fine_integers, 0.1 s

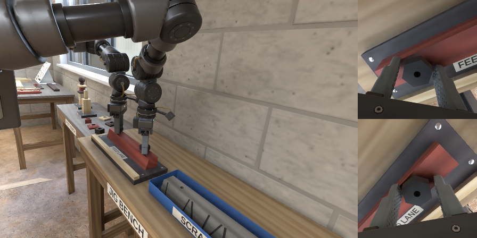R 475 -182 75, 0 0 -100, -55 -84 0, 47. L 469 39 74, 0 0 -100, -61 -79 0, 47. Camera 130 -748 392, 63 72 -29, 77 -63 9
47499,-18206,7450,-30091,9001,8,4662,46855,3876,7393,-29710,10193,-39,4666

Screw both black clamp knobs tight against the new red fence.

47483,-18112,7435,-30068,9074,10,662,46857,3885,7407,-29714,10177,-39,930
